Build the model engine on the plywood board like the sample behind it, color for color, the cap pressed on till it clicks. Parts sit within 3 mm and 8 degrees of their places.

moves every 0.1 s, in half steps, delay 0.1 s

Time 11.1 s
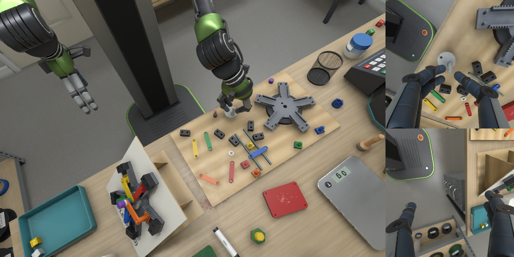C565 R411626336515596474547471417126t500425646i512574647m488574647e370552409 L524656335500600500586500449016t500517646i512484647m488484647e492571423

hold
hold
hold
Lt500495500i500504500m500504500
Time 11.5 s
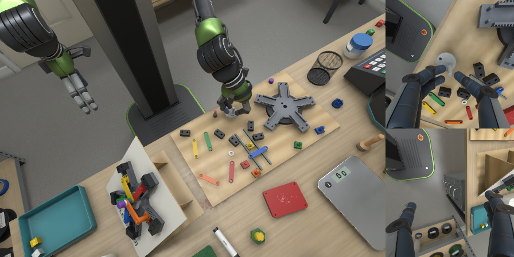C565 R411626336515596475547471417126t500425646i512574647m488574647e370552409 L524658335500600500586500449016t500517646i512484647m488484647e492571422

Lt500494500i500505500m500505500
hold
Lt500494500i500505500m500505500
Lt500494500i500505500m500505500
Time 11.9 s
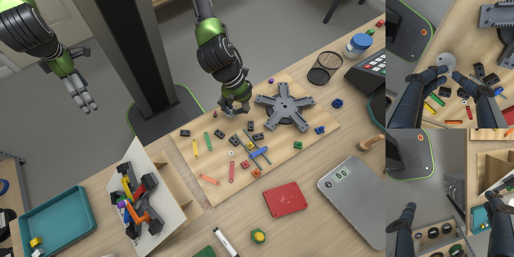C565 R411626336515596475547471417126t500425646i512574647m488574647e370552409 L524658335500600500586500449006t500511646i512489647m488489647e492571422

Lt500494500i500505500m500505500
Lt500500499i500501500m500505500
Lt500496498i500503498m500501499
Lt500495497i500505498m500501499
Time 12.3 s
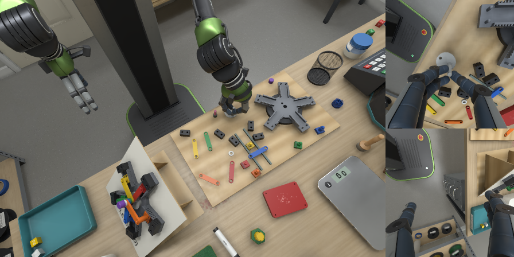C565 R411626336515596475547471417126t500425646i512574647m488574647e370552409 L524658335500600500586500449000t500509646i512490648m488494647e492571422

hold
Lt500495498m500501499
Li500506498
hold
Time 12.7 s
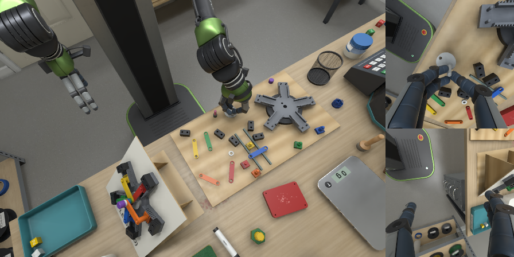C565 R411626336515596475547471417126t500425646i512574647m488574647e370552409 L524658335500600500586500449000t500507645i512490647m488495645e492571422

hold
L500488500
L500472500
L502442500
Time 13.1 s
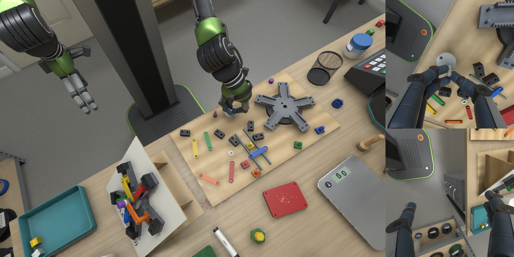C565 R411626336515596475547471417126t500425646i512574647m488574647e370552409 L524658335500600500586500449000t500507645i512490647m488495645e492571422

L510420501
L544420502502496500500
L584438504504492501500
L619464505506488503500
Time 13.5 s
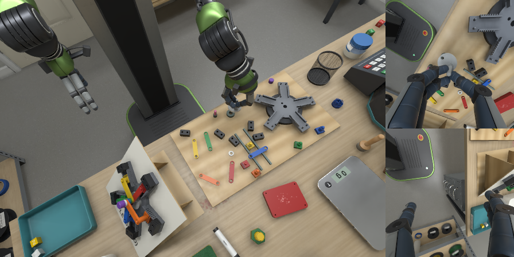C565 R411626336515596474547471417126t500425646i512574647m488574647e370552409 L527646335500600500587500450000t500507645i512490647m488495645e491571425

L639484504506488503500
L649496505506486501500
R500500500 L649500505506486501500
L641500506506488501500
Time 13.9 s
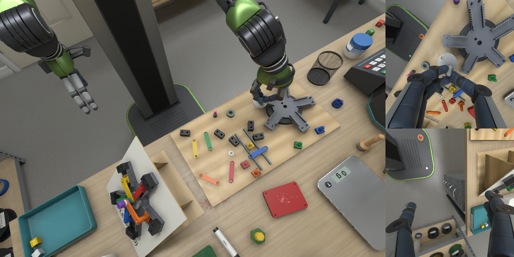C565 R411626336515596475547471417126t500425646i512574647m488574647e370552409 L550643335498600503590503456000t500507645i512490647m488495645e492571417

L624502506506490501500
L594504505504492499500
L562508503502494498500
L532506503
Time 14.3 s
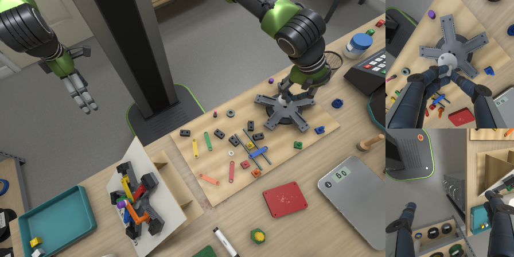C565 R412626336515596475547471417126t500425646i512574647m488574647e370552409 L569644336496600506592506462000t500507645i512490647m488495645e501571406

Lt500497499i500507497
hold
hold
hold
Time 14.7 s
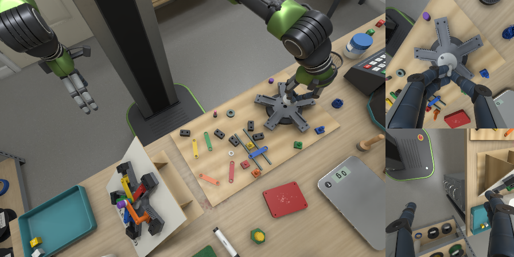C565 R411626336515596475547471417126t500425646i512574647m488574647e370552409 L572644336497600506593505463000t500507645i512490647m488495645e503570404

R500504502 L500504502
R500518502e500518500 L500516502e500518500
R500534500e500534500 L500532502e500534500
R498542500e500548500 L498542500e500548500
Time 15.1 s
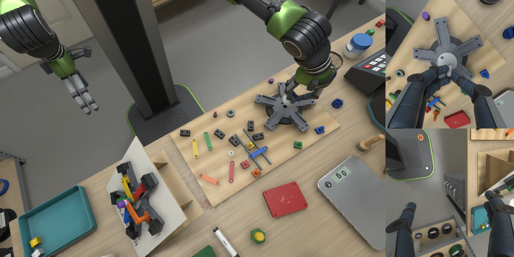C565 R411628336515596475547471417126t500425646i512574647m488574647e370553409 L572646336497600506593505463000t500507645i512490647m488495645e503571404

R498538500e500542500 L498538500e500544500
hold
hold
hold
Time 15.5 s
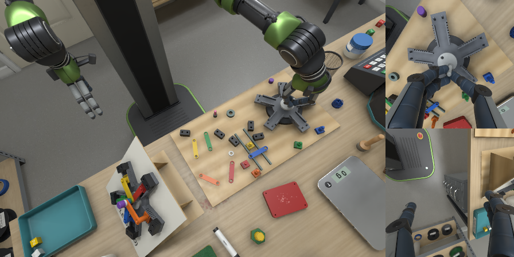C565 R411634335515596474547471417126t500425646i512574647m488574647e370560409 L572652336497600506593505463000t500507645i512490647m488495645e503578404

L500500502
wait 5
R500500502
hold
hold
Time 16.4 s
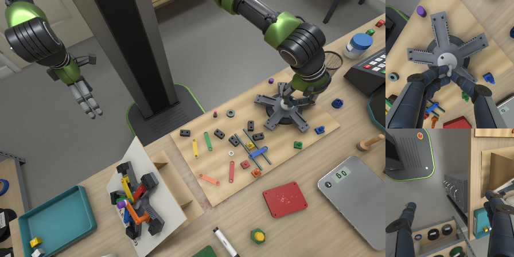C565 R411634336515596475547471417126t500425646i512574647m488574647e370560409 L572652336497600506593505463000t500507645i512490647m488495645e503578404

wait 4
L500500502502496500500
L500502502502494500500
L500504502502492502500
L500504502502492502500
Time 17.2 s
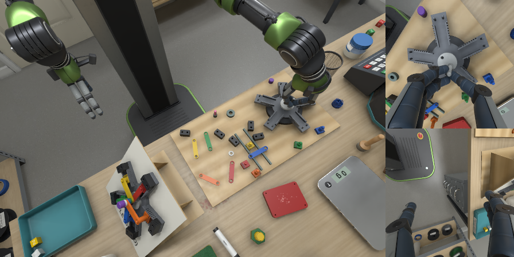C565 R411634336515596475547471417126t500425646i512574647m488574647e370560409 L572652337497600507593505464000t500507645i512490647m488495645e503578403

L500508502
L500510502
L498514502
L498514502
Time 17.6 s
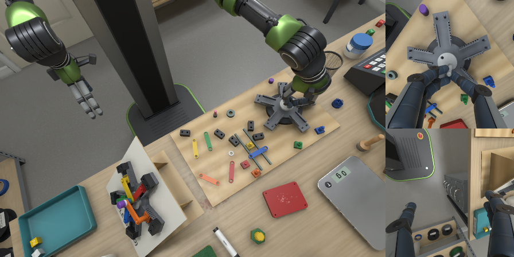C565 R411634336515596475547471417126t500425646i512574647m488574647e370560409 L572653337495600507594507468000t500507645i512490647m488495645e504577402

L498512502
hold
hold
hold
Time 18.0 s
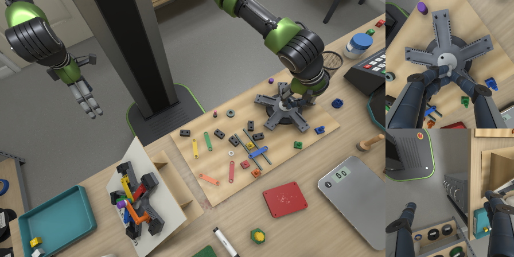C565 R411634336515596475547471417126t500425646i512574647m488574647e370560409 L572656337495600508594507468000t500507645i512490647m488495645e504577402

Lt500498499i500505498
Lt500499500i500502499
Lt500501500i500499500m500499500
Lt500502500i500498500m500497500
Lt500504500i500497500m500496500
